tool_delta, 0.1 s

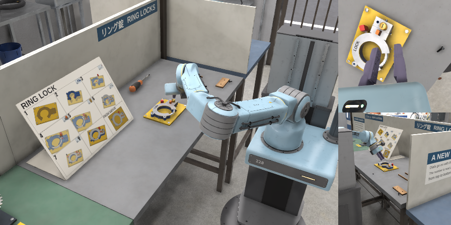R 52 739 1249, -10 81 59, 99 0 16, 25. Camera 1679, 0 55 83, 100 0 0

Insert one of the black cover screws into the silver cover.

R504521487487479520497
